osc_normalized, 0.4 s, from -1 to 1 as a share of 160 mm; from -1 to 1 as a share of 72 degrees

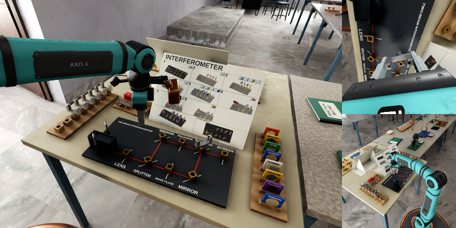R 601 -43 124, 0 1 -100, 75 66 1, 61. Base. Camera 200 -468 580, 64 47 -61, 61 -79 3

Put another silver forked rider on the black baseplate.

[0.249, -0.534, -0.027, 0.006, -0.003, -0.216, 0.06, 0.000, 0.000, 0.000]
